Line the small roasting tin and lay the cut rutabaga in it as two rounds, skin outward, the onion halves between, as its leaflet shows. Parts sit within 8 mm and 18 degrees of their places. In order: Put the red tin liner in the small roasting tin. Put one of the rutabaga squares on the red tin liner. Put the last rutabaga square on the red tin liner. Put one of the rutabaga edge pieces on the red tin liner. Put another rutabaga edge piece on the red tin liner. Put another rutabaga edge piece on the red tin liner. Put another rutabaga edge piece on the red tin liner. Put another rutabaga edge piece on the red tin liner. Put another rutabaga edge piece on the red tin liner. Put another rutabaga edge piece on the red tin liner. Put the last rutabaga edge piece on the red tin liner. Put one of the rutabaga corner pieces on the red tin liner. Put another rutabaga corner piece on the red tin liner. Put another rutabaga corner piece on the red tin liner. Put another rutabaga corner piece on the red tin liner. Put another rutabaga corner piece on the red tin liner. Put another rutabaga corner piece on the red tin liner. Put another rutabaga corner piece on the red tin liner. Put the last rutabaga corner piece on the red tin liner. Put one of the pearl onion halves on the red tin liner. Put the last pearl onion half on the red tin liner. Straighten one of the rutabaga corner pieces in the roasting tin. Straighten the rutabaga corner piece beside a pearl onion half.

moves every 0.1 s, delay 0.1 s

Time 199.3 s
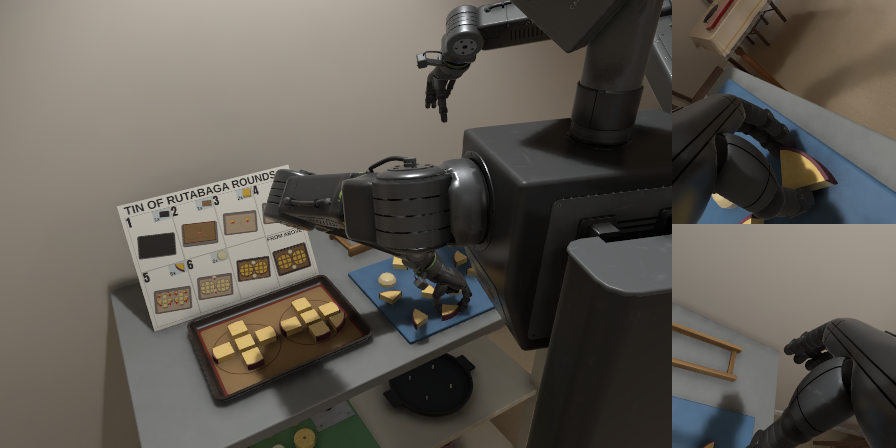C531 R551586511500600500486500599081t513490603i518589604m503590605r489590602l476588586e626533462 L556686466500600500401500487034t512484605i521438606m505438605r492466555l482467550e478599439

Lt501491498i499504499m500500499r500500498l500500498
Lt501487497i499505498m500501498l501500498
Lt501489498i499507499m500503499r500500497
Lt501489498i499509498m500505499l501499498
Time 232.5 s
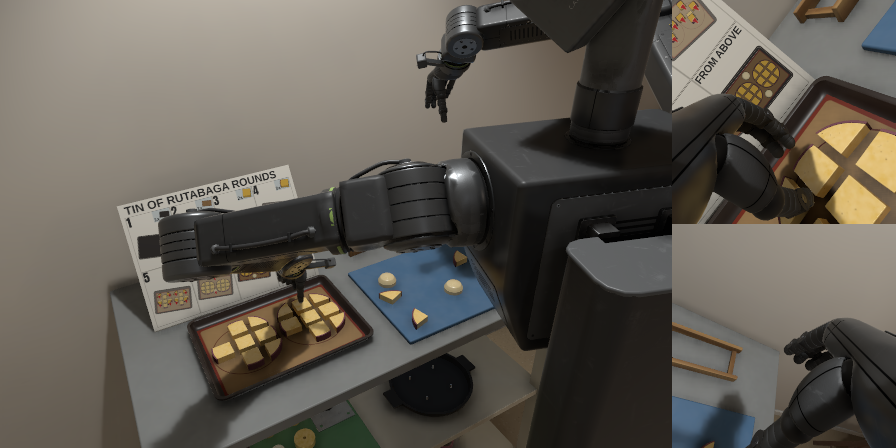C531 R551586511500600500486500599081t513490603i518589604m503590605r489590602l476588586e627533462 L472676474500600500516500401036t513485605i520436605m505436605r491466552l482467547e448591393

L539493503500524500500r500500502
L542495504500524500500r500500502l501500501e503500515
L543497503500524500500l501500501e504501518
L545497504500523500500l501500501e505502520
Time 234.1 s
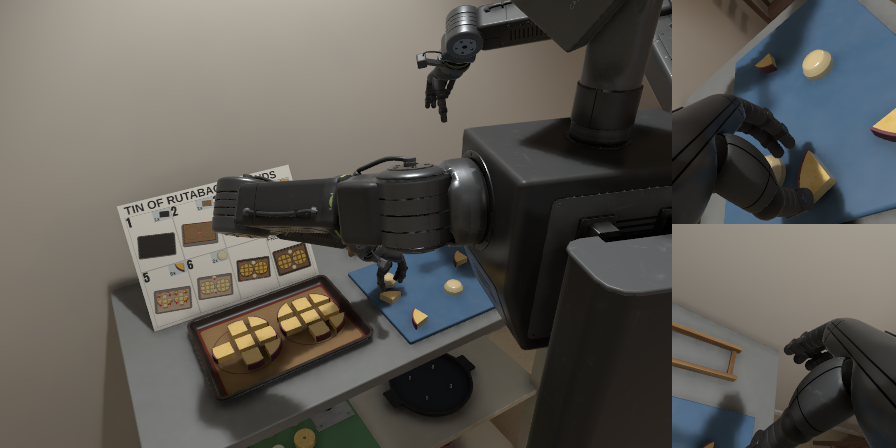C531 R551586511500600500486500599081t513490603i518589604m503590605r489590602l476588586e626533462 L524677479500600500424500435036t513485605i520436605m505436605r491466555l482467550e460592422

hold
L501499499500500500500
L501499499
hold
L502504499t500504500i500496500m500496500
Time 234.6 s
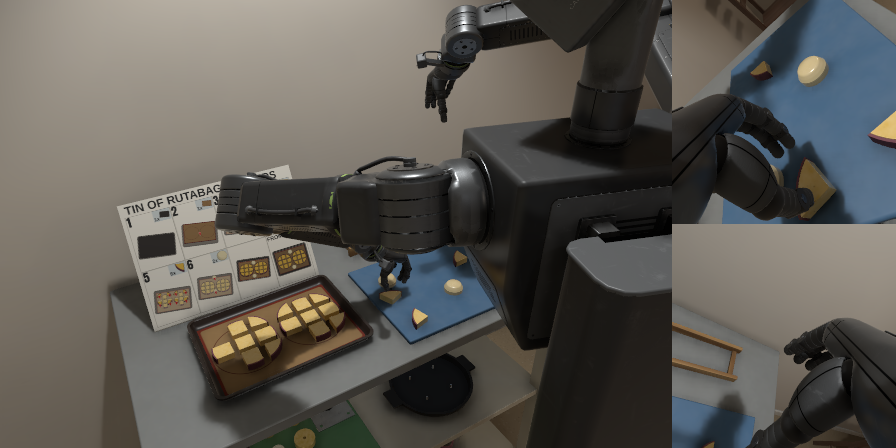C531 R551586511500600500486500599081t513490603i518589604m503590605r489590602l476588586e626533462 L526677479500600500422500437036t513485605i520436605m505436605r491466555l482467550e461592424

L502514499499500500500
L502521498t500504500
L502524498e510510509
L502520498
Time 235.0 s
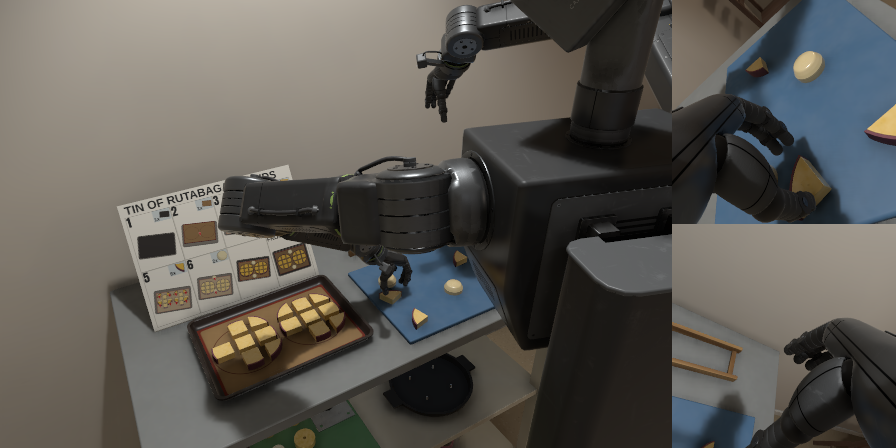C531 R551586511500600500486500599081t513490603i518589604m503590605r489590602l476588586e626533462 L526681479500600500422500437043t513489605i520433605m505432605r491466555l482467550e462594425

hold
hold
hold
hold
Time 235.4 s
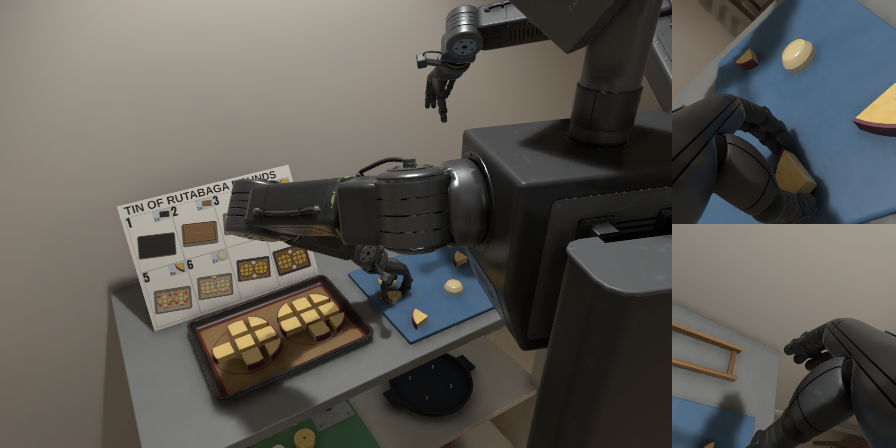C531 R551586511500600500486500599081t513490603i518589604m503590605r489590602l476588586e626534462 L526686479500600499422500437045t513489605i520432605m505432605r491466555l482467550e464596427

Lt500496500i500503500m500503500
Lt500491500i500508500m500508500
Lt500496500i500504500m500504500
Lt500494499i500502500m500502499r500500499
Lt501490498i499503499m500504498r500500497l500500498
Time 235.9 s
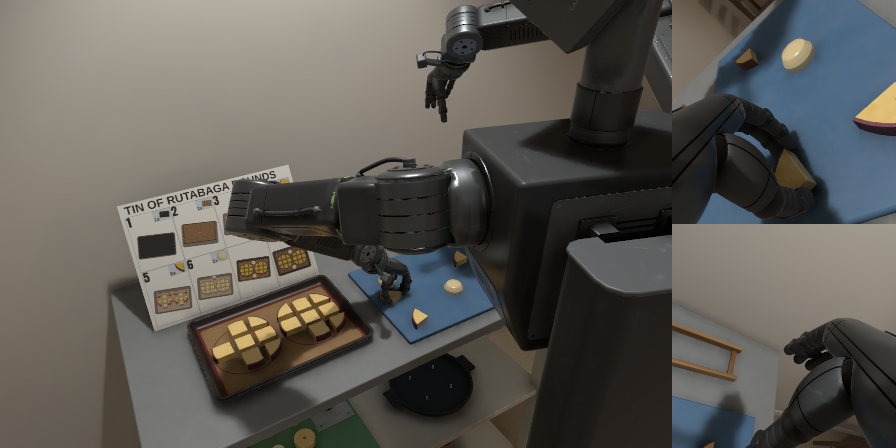C531 R551586511500600500486500599081t513490603i518589604m503590605r489590602l476588586e626534462 L526686479500600499422500437034t513484605i520438605m505437605r491466555l482467550e464596427

Lt501488498i499505500m500505499l501500498
Lm500506499
Lt500490498m500508498r500500498l501499498
L501498499i500504499m500510498r500500498
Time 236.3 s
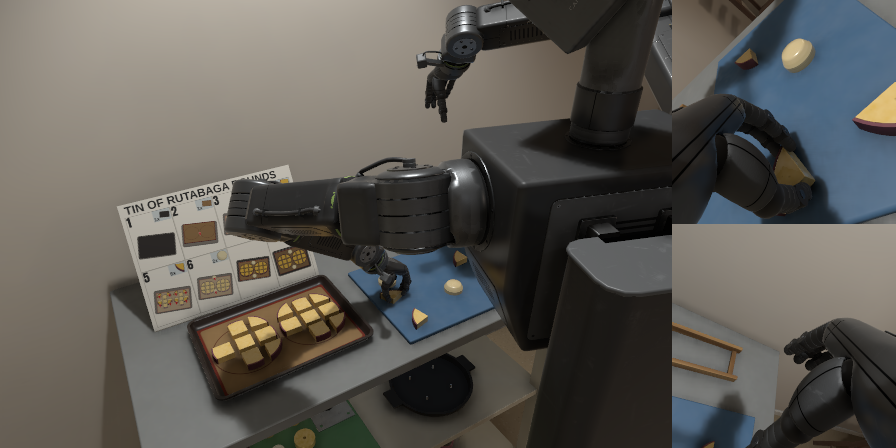C531 R551586511500600500486500599081t513490603i518589604m503590605r489590602l476588586e626534462 L526686479500600499422500437030t513481604i520440605m505436605r491466553l482467548e464596427

L501493499t500490498i500504499r500500498l500500498
L501487499r500500498l500500498
L501482499
L499480498t500489498r500500498l500500498
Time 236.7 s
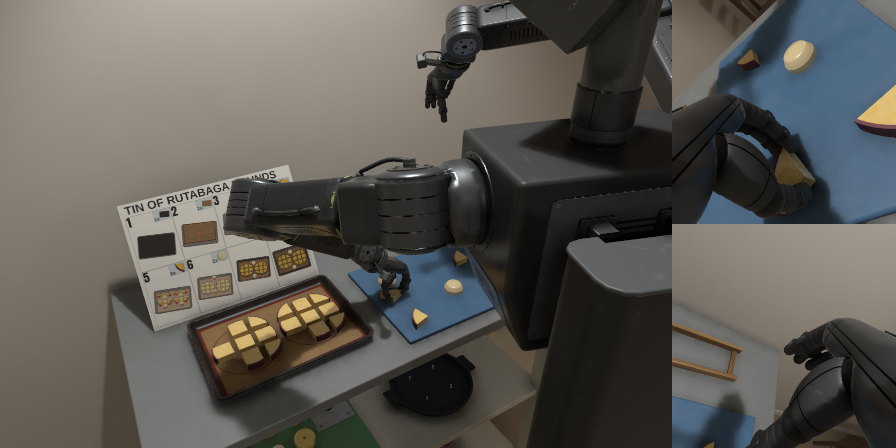C531 R551586511500600500486500599081t513490603i518589604m503590605r489590602l476588586e626534462 L526684479500600499422500437029t513481604i520442605m505437605r492466551l482466546e463595426

L488480495500497500500
L474481492500494500500
L460484488500488500500t499489498r500499499l500499499
L451488486501482500500
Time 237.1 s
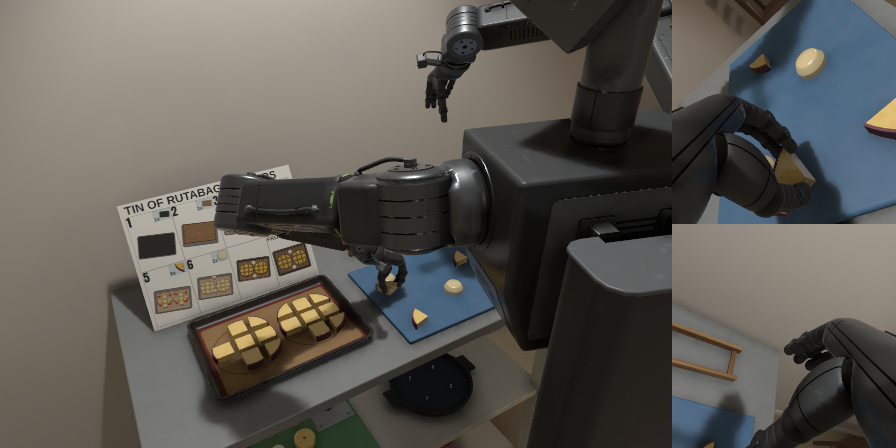C531 R551586511500600500486500599081t513490603i518589604m503590605r489590602l476588586e626534462 L524679479500600500423500436029t513481604i520442605m505437605r492466549l482466544e459591423

L444491484501478500500
L440493483501477500500
L437495482500477500500i499501500r500499499
L435496482500476500500
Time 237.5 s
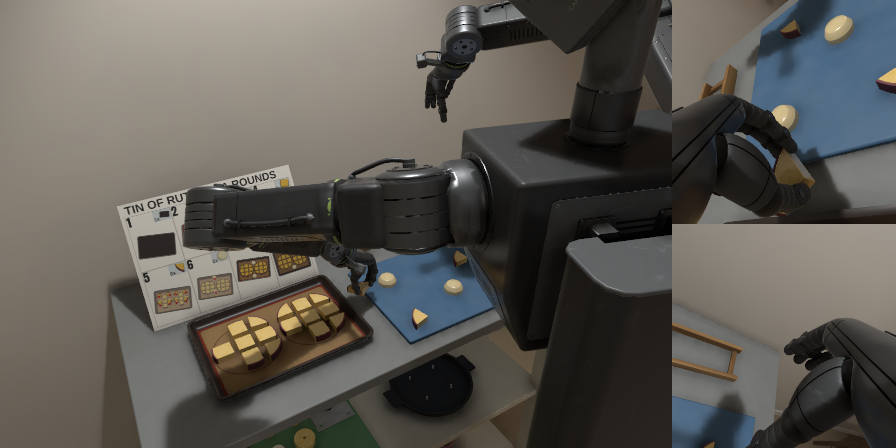C531 R551586511500600500486500599081t513490603i518589604m503590605r489590602l476588586e626534462 L507675475500600500437501422029t512481604i520442605m505437605r492465548l482465543e451589408

L434497482500476501500
L433498481500476501500
L433499481500477501500
L433499481500477500500
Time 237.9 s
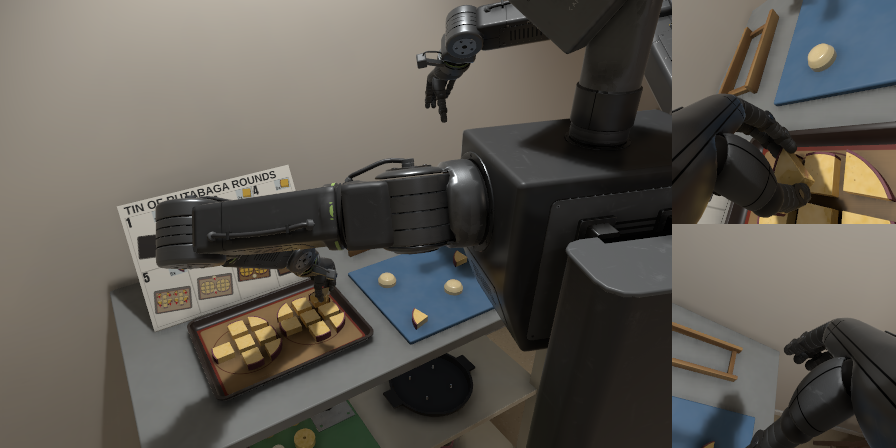C531 R551586511500600500486500599081t513490603i518589604m503590605r489590602l476588586e627534462 L483674468500600501464501407029t512481604i520442605m505437605r492464547l482465543e447586393

L433500481500477500500
L434501482500476500500
L434504482500476501500
L434507482500476501500
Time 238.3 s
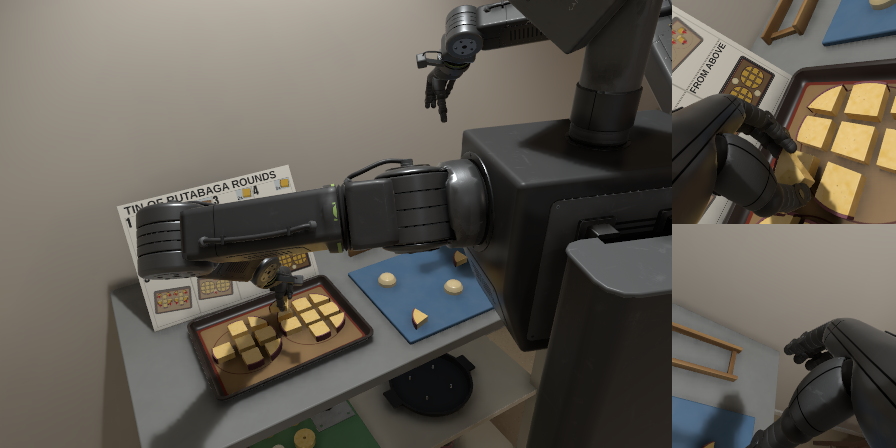C531 R551586511500600500486500599081t513490603i518589604m503590605r489590602l476588586e627534462 L460674462501600501490501401029t512481604i520442605m505437605r492464547l482465543e445582383

L435511482500477501500
L437514483500478501500
L446513485500482501500
L458511488500485501500
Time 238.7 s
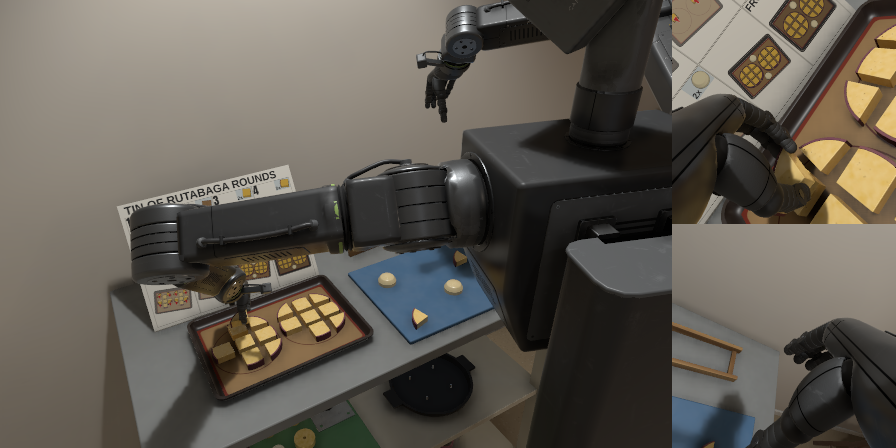C531 R551586511500600500486500599081t513490603i518589604m503590605r489590602l476588586e627534462 L441677457500600500513500401029t512481604i520442605m505437605r492464547l482465543e445581380

L475506492
hold
L497500499
hold
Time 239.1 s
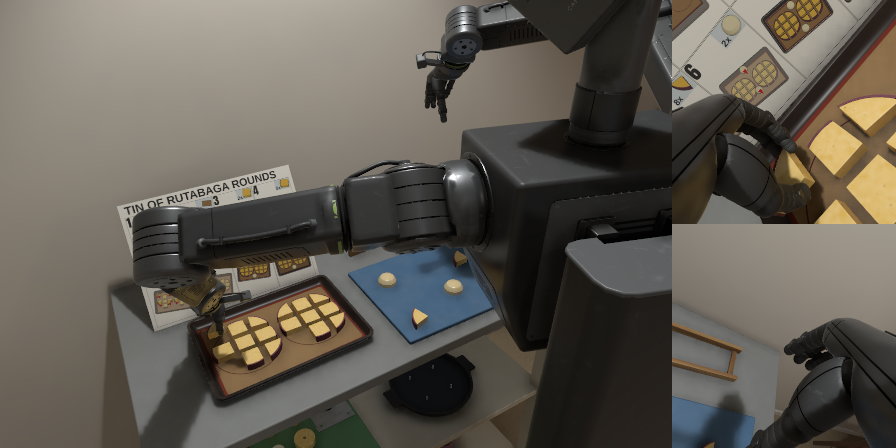C531 R551586511500600500486500599081t513490603i518589604m503590605r489590602l476588586e627534462 L427681454500600500529500404029t512481604i520442605m505437605r492464547l482465543e445583381

hold
hold
L504503500500498500500
L506507500500497500500
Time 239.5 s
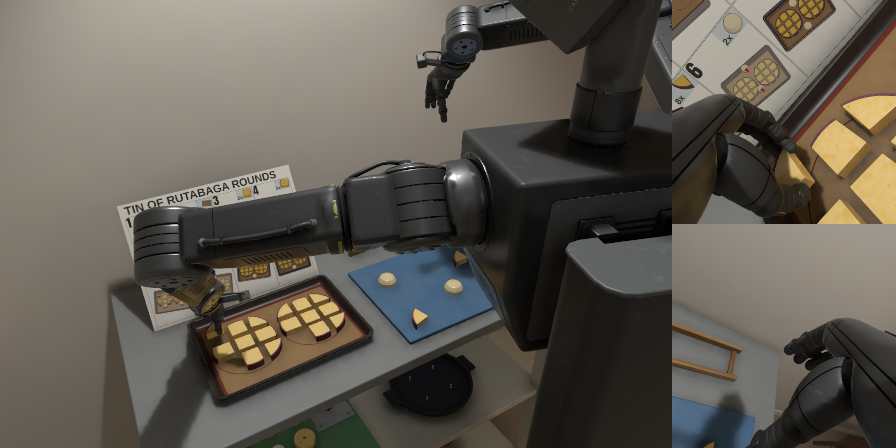C531 R551586511500600500486500599081t513490603i518589604m503590605r489590602l476588586e627534462 L427681454499600500529500404029t512481604i520442605m505437605r492464547l482465543e445583381

L506511500
L504513500
L502514499
L501513499
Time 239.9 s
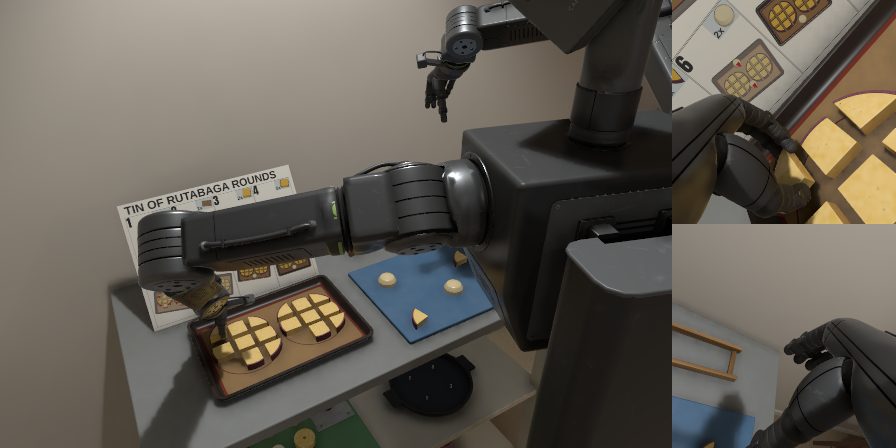C531 R551586511500600500486500599081t513490603i518589604m503590605r489590602l476588586e627534462 L428685454500600500532500405029t512481604i520442605m505437605r492464547l482465543e446585382

L501509498
hold
L502501499
hold
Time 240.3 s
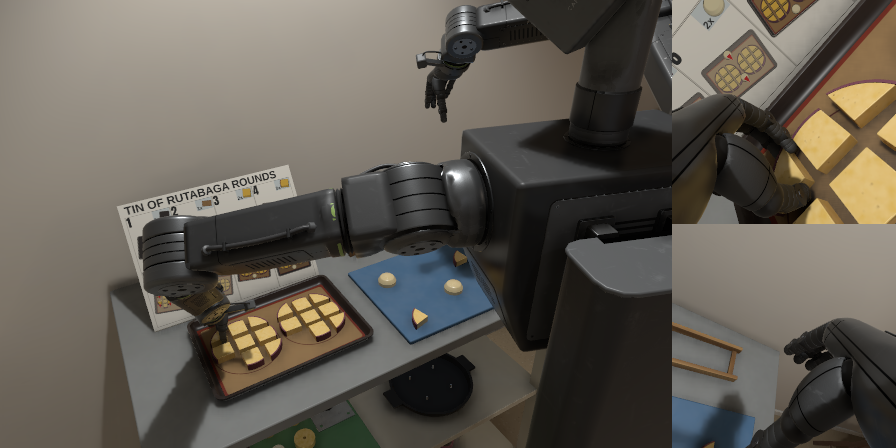C531 R551586511500600500486500599081t513490603i518589604m503590605r489590602l476588586e627534462 L428688454500600500532500405029t512481604i520442605m505437605r492464547l482465543e446588383

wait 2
Lt501495499i500501500m500505499
L501498499t500499500i500499500m500501500
Lt500501500m500499500
Lt500501500i500498500m500498500
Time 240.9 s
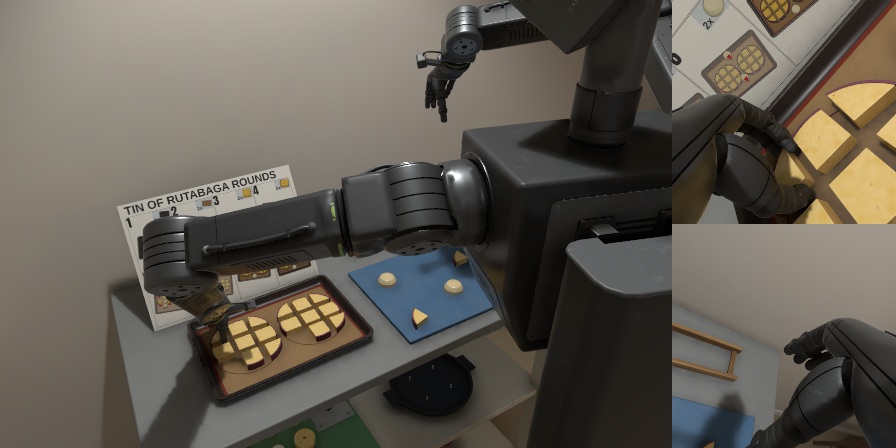C531 R551586511500600500486500599081t513490603i518589604m503590605r489590602l476588586e627534462 L428687454500600500532500405031t512482605i520441605m505436606r492464547l482465543e446588384

L502493499t500502500i500497500m500498500
L502487498t500502500i500497500m500498500
L502482498t500502500i500497500
L504480498t500502500
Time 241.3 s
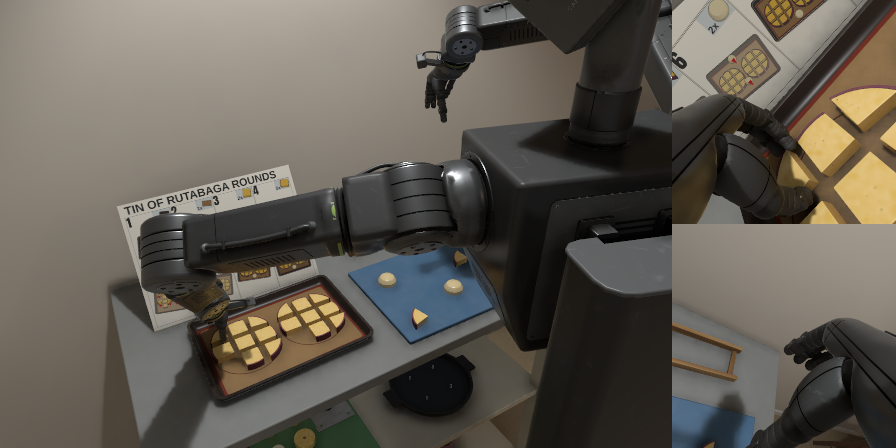C531 R551586511500600500486500599081t513490603i518589604m503590605r489590602l476588586e627534462 L428685454500600500532500405035t512484605i520438605m505434606r492464547l482465543e446587383

L514478499500503499500m500501500r500501504l501502502
L526478500500507499500i500499500m500502500r500501503l500501504
L536481501500514499500r500501506
L540487500500519500500r500501504l500500502
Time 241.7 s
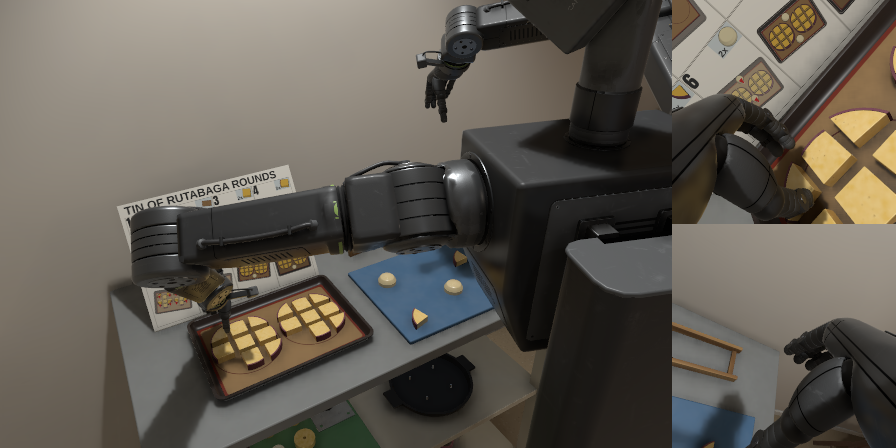C531 R551586511500600500486500599081t513490603i518589604m503590605r489590602l476588586e627534462 L433678454500600500528500404037t512485605i520437605m505434606r492465550l482467546e445582380

L542491501500522500500r500501504l500500501
L543494501500524500500r500500502l500500501
L544495501500524499500r500500502l500500501
L545496500500524499500l500500501
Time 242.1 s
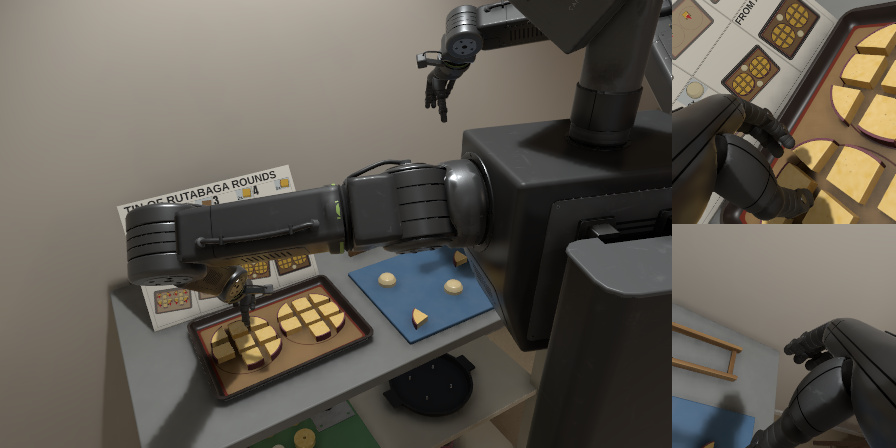C531 R551586511500600500486500599081t513490603i518589604m503590605r489590602l476588586e627534462 L446675455500600500503500400037t512485605i520436605m505435606r492466555l482467547e445580378

L547496501500524499500l500500501
L549496501500525500500l501501502
L550497501500525500500e499503512
L550497501500525500500e500503514
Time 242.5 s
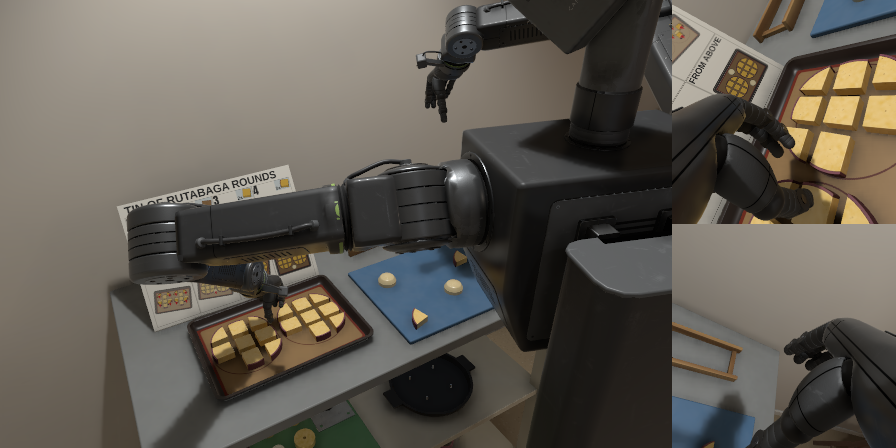C531 R551586511500600500486500599081t513490603i518589604m503590605r489590602l476588586e627534462 L460674456500600500476500403037t512485605i520436605m505435606r492466556l482467549e445580379

L550498502500524500500
L549498502500524500500
L550499501500524500500
L549499501500524500500
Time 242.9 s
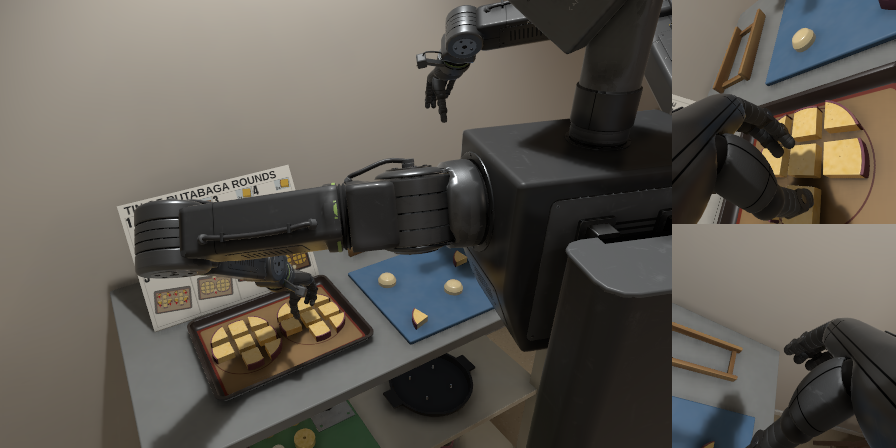C531 R551586511500600500486500599081t513490603i518589604m503590605r489590602l476588586e627534462 L474674457500600500453500412037t512485605i520436605m505435606r492466556l482468550e445581383

L550499501500524499500
L549499501500524499500
L550500501500524500500
L550500502500524500500
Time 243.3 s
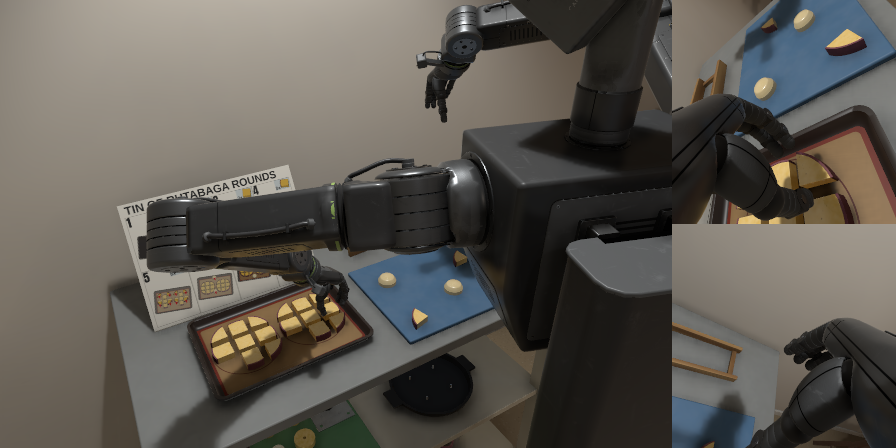C531 R551586511500600500486500599081t513490603i518589604m503590605r489590602l476588586e627534462 L490674457500600500431500428037t512485605i520436605m505435606r492466556l482468550e446584390

L549501502500524500500e509510534
L549501501500524500500
L549501501500524500500
L549502501500524500500
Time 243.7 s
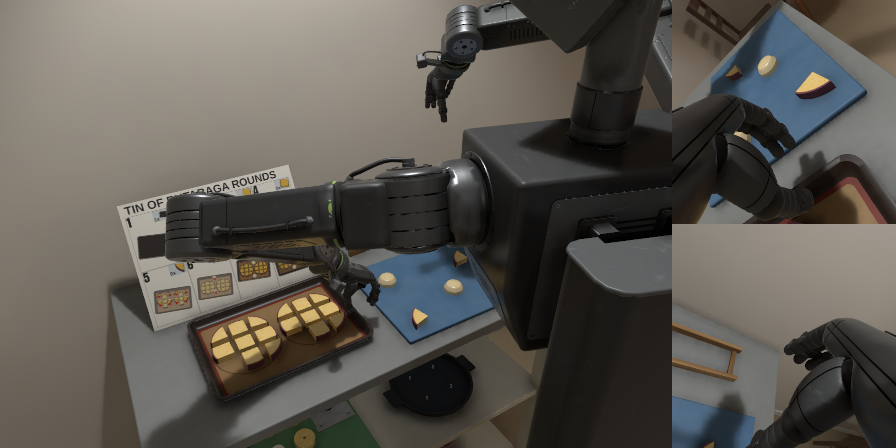C531 R551586511500600500486500599081t513490603i518589604m503590605r489590602l476588586e627533462 L508674458500600500412500453037t512485605i520436605m505435606r492466556l482468550e448588400

L549503501500524500500
L549504501500524500500
L548504501500524500500
L547504501500523500500
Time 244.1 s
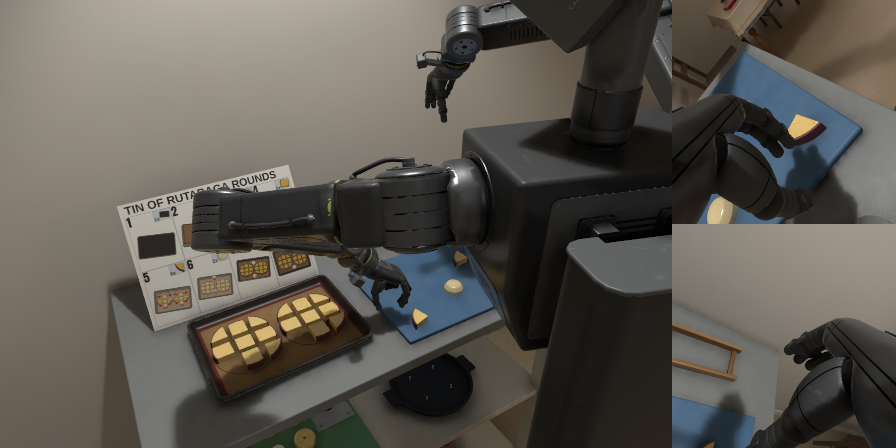C531 R551586511500600500486500599081t513490603i518589604m503590605r489590602l476588586e626533462 L523676459499600500402499479037t512485605i520436605m505435606r492466556l482468550e454592412

L541504501500521500500e525512534
L534503501500517499500e522509528
L522501501
L512500499500505500500
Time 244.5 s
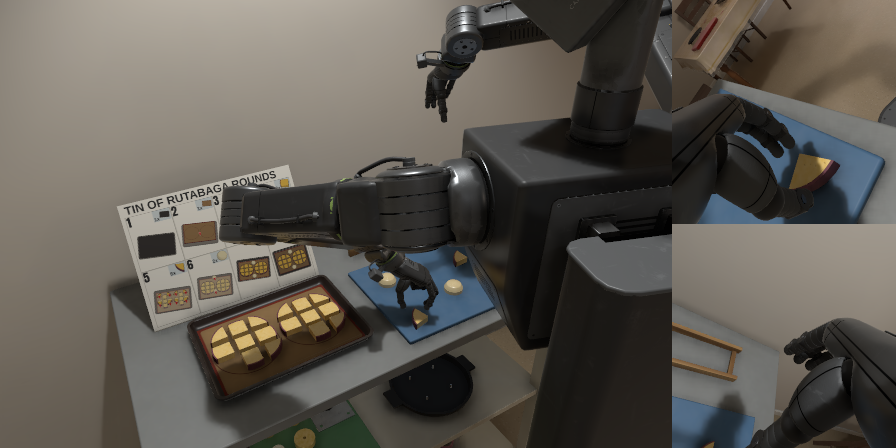C531 R551586511500600500486500599081t513490603i518589604m503590605r489590602l476588586e626533462 L535677460500600500400500500037t512485605i520436605m505435606r492466556l482468550e461596423

hold
hold
hold
hold
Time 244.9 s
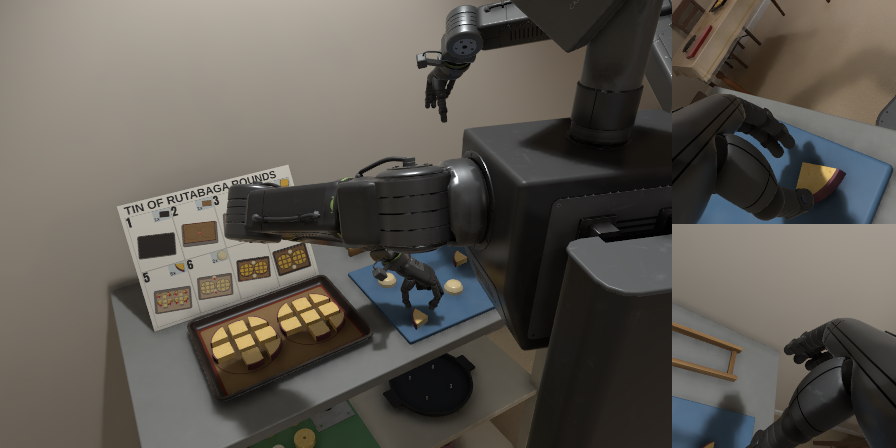C531 R551586511500600500486500599081t513490603i518589604m503590605r489590602l476588586e626533462 L538677460500600500400500504037t512485605i520436605m505435606r492466556l482468550e463597425

L501509500t500501500i500499500
L500519501
L500524500501500499500
L500523500
L500516499
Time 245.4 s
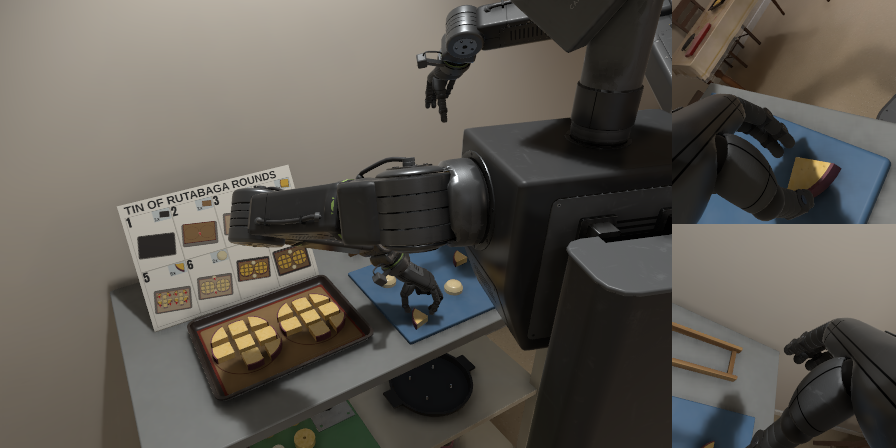C531 R551586511500600500486500599081t513490603i518589604m503590605r489590602l476588586e626533462 L538682460500600499400500504038t512486605i520435605m505435606r492466556l482468550e465600425

L501508499
hold
hold
hold
Lt500494500i500505500m500506499
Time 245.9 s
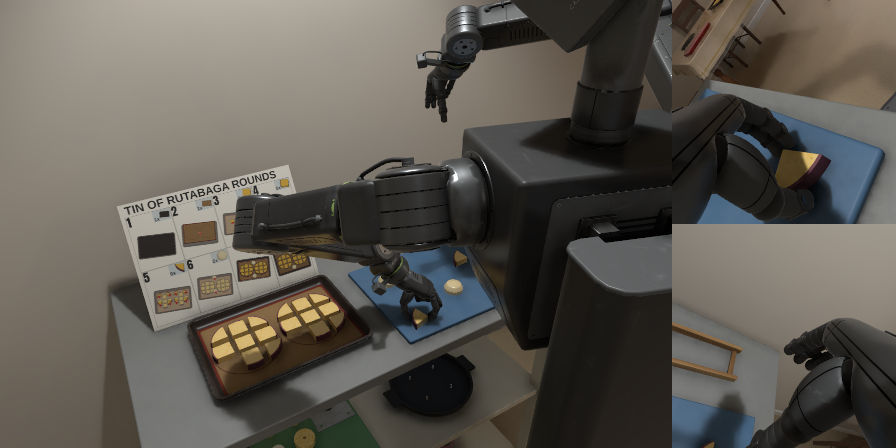C531 R551586511500600500486500599081t513490603i518589604m503590605r489590602l476588586e626533462 L538686460501600500400501504038t512486605i520435605m505435606r492466556l482468550e466602425

Lt500488500i500511500m500512499
Lt500496499i500501500m500502499
Lt501492498i499503499m500503499r500500498l500499499
Lt501488497i499504499m500504498l500500498
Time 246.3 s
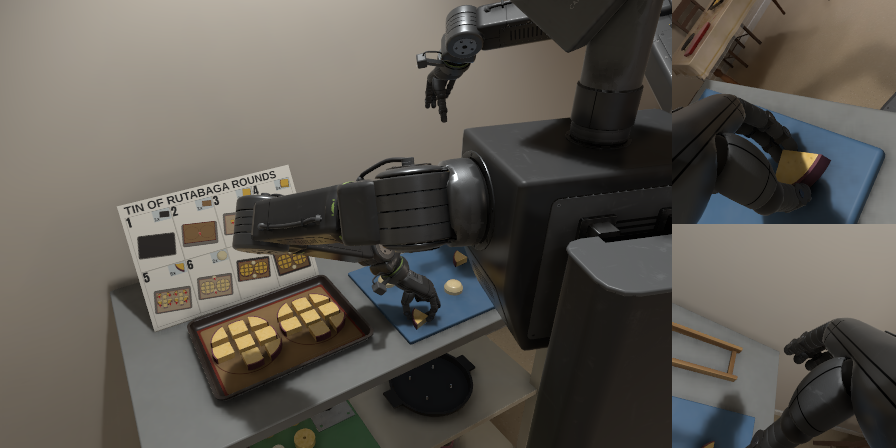C531 R551586511500600500486500599081t513490603i518589604m503590605r489590602l476588586e626533462 L538686460501600500400501504028t512481605i520440605m505441605r492466556l482468550e466602425

Lt501489498i499506499r500500497
Lm500506498l501500498
Lt501490498i499507499r500500498l501500498
L501496499r500500498
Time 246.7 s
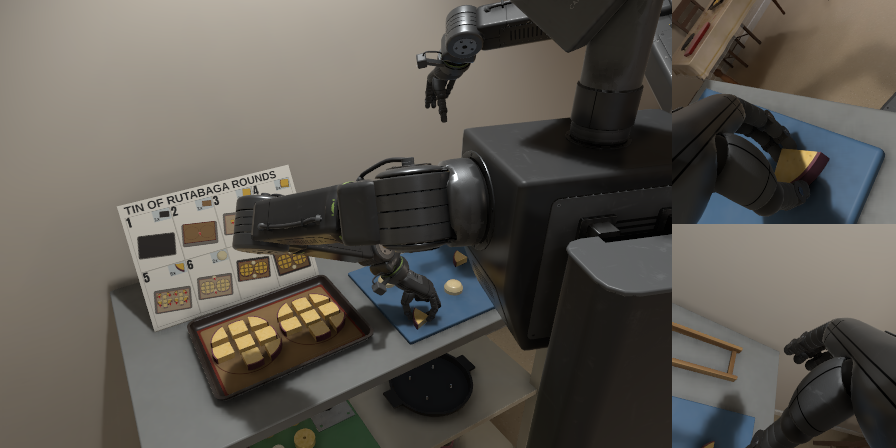C531 R551586511500600500486500599081t513490603i518589604m503590605r489590602l476588586e626533462 L538686460501600500400501504025t513479604i520440605m505441605r492466553l483467547e466602425

L501489499m500506499r500500498l500500498
L501483499
L500480499r500500498l500500498
L492480498500497501500
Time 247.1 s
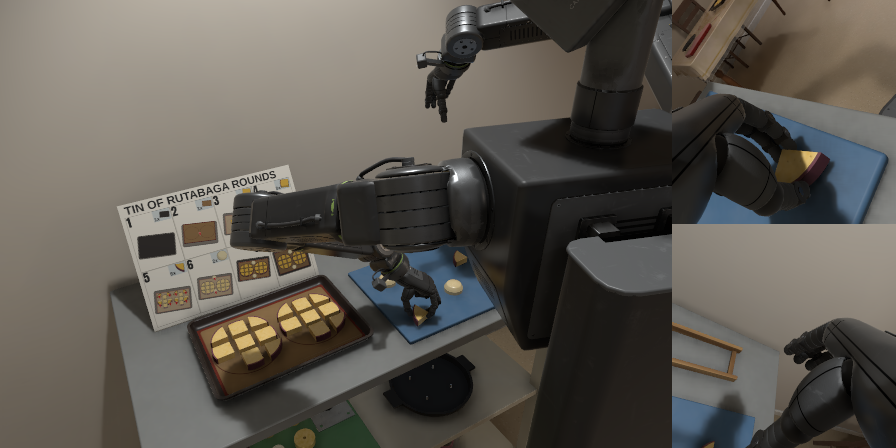C531 R551586511500600500486500599081t513490603i518589604m503590605r489590602l476588586e626533462 L538683460501600500400501504025t513479604i520441605m505442605r492466551l483467545e465601425

L481480496499493501500r500500498l500499499
L471482495499487501500e478482478
L467486494500481500500e477482473
L465490494500477500500t500489497r499499499l500499499
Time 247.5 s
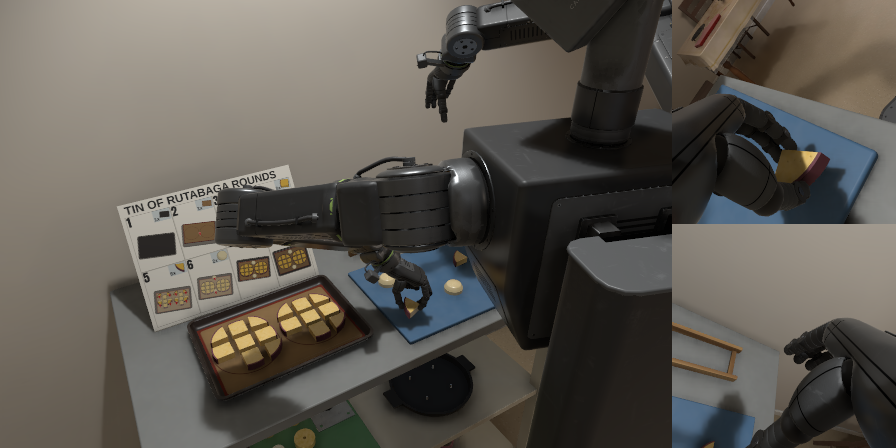C531 R551586511500600500486500599081t513490603i518589604m503590605r489590602l476588586e626533462 L531677459500600500400500495025t513479604i520441605m505442605r492466549l482466544e460596421

L465492493500476500500
L463494493499475500500
L461495493500475500500
L459497493500475500500r500499499l500499500
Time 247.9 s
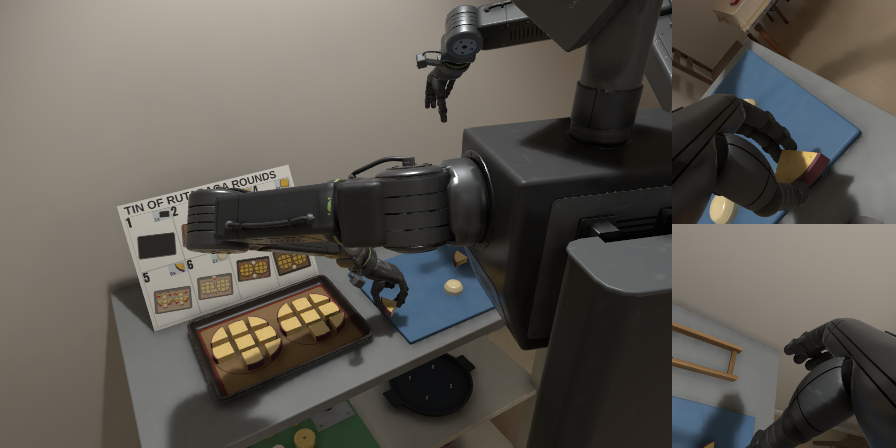C531 R551586511500600500486500599081t513490603i518589604m503590605r489590602l476588586e626533462 L521674458500600500404500471025t512479604i520441605m505442605r491466548l482466543e453591410

L458498493500475500500
L458498493500475500500
L457499493500475501500
L457500493500475501500
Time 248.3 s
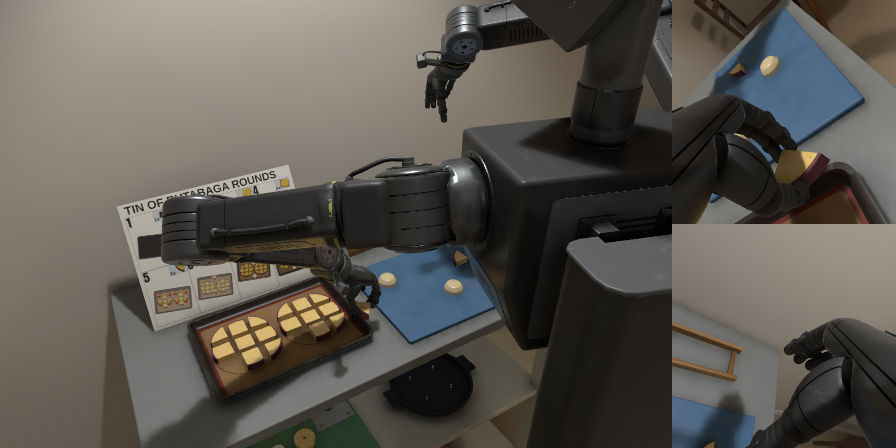C531 R551586511500600500486500599081t513490603i518589604m503590605r489590602l476588586e627533462 L505674455500600499419500442025t512479604i520441605m505442605r491465547l482465543e448587398

L458501493500475501500
L458503492500475500500
L458505492500475500500
L457509493500475500500
